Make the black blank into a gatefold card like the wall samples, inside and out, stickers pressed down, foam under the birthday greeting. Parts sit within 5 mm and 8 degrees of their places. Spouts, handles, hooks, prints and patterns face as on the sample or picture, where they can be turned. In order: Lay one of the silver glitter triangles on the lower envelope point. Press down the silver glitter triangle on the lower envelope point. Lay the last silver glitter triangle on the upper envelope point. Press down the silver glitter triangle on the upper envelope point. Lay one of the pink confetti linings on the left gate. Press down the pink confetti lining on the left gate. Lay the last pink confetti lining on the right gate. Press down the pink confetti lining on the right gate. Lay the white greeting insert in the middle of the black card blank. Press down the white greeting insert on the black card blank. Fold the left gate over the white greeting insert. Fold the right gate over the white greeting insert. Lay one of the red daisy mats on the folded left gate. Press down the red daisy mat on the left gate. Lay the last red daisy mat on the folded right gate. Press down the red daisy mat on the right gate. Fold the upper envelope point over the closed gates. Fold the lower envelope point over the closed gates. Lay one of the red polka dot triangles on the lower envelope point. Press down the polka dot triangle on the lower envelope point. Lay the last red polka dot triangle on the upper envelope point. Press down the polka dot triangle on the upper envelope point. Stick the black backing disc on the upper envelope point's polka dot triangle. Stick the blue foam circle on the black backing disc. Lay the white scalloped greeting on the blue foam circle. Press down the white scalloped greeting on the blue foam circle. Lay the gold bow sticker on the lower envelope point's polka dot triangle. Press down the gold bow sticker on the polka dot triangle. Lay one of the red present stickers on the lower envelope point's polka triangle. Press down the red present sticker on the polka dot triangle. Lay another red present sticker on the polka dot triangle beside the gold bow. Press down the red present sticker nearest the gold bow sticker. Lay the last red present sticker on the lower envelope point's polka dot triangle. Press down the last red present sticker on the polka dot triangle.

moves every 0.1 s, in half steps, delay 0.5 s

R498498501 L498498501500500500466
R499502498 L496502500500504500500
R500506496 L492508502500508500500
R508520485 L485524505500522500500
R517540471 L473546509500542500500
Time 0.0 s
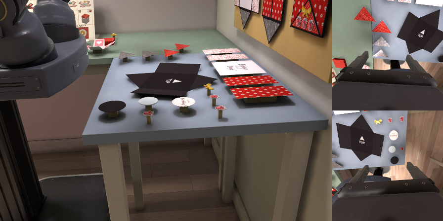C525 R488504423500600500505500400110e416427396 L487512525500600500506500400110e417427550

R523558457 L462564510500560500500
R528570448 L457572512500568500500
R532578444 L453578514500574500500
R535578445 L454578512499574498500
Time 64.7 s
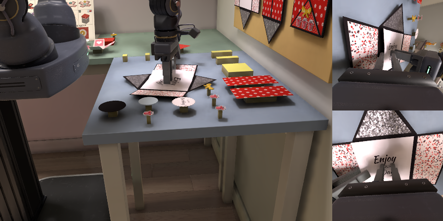C525 R499577466500600500476500403019e470452435 L503572480499563422485423438021e467483571

L505486529507502501500
L508476538513508504500
L509472549523516511500
L512472559531520513500
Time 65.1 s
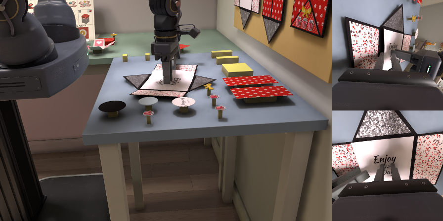C525 R499577466500600500476500403019e470452435 L503572481499563422485423438021e467483571

L512484559522512509500
L510498555
L506504539
L503502519500502500500
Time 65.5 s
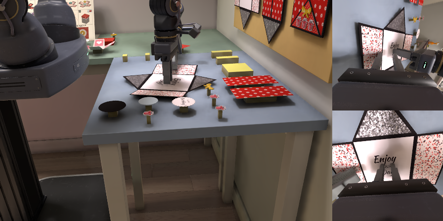C525 R499577466500600500476500403019e470452435 L504570487496567426484426434038e465477571

hold
hold
hold
R498496496
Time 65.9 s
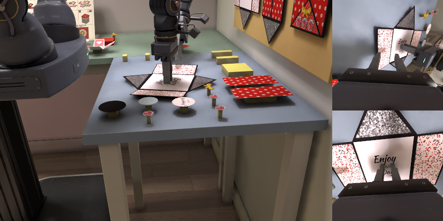C525 R499577466500600500476500403019e470452435 L507566500485577437482436425040e465469566

R495490498500500500540e499496489
R478488504500500500540
R459494507500500500540
R451498509500500500540
R454500507500500500539
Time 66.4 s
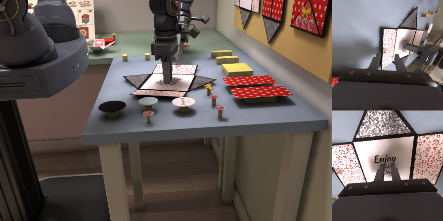C525 R499577466500600500476500403019e470452435 L508567503485577438482436426040e464470566

R471502505
R489504501
R497508499
R499510498
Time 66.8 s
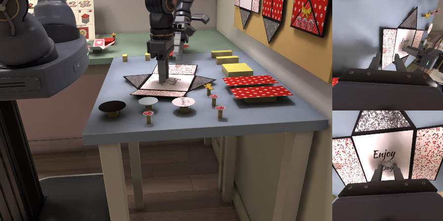C525 R495575467500600500476500403037e468450435 L508567503485577438482436426040e464470566

R499506498
hold
R499496498
R504490498
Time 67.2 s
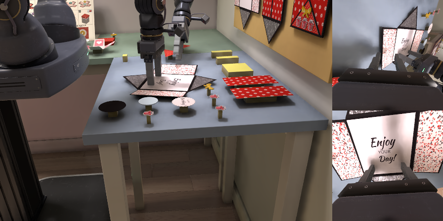C525 R489576469500600500477500403076e466449438 L508567503485577438482436426040e464470566

R526488494
R549494487
R559498484
R564500484
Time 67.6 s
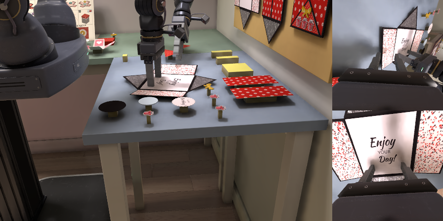C525 R489577469500600500477500403076e467449439 L508567503485577438482436426040e464470566

R562500485
R558500487
R536506491
R507514496
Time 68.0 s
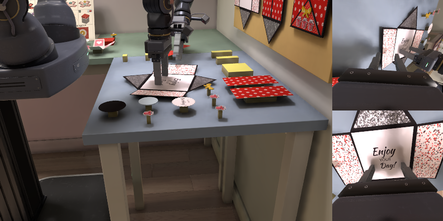C525 R496575467500600500476500403076e468450435 L508567503485577438482436426040e464470566

R497510499
hold
L500500500
hold
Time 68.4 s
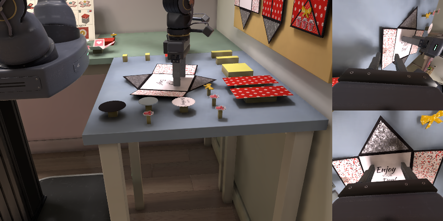C525 R509576464500600500476500403076e473455431 L508567503485577438482436426040e464470566

hold
R497496499
R494490496500500500460
R472490485500500500460
